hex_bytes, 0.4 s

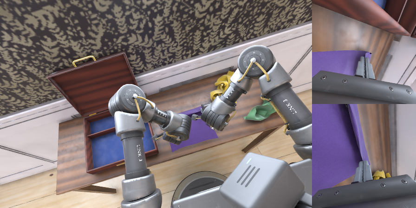R 134 851 425, -17 76 62, -20 -65 74, 2. L -62 851 371, -16 76 63, -19 -65 74, 2. Base. Camera 883, -13 86 49, 99 15 0

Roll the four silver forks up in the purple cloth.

8017648027A87FD7FDFFF7FC76780579F80980AFFF800800800
